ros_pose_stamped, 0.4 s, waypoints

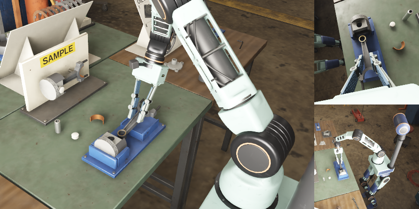R 448 -164 94, 0 42 -91, 100 -1 -1, 23. Base. Camera -18 589 788, 38 -71 -59, -85 -52 9
pose: {position: {x: 0.4485, y: -0.1637, z: 0.0936}, orientation: {x: -0.696, y: -0.685, z: -0.151, w: 0.153}}
gripper: {position: 0.0232}
base: {forward: 0.0000, left: 0.0000, turn_left: 0.000}

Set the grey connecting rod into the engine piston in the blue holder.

pose: {position: {x: 0.4498, y: -0.1582, z: 0.0936}, orientation: {x: -0.696, y: -0.685, z: -0.151, w: 0.152}}
gripper: {position: 0.0000}
base: {forward: 0.0000, left: -0.0001, turn_left: 0.000}
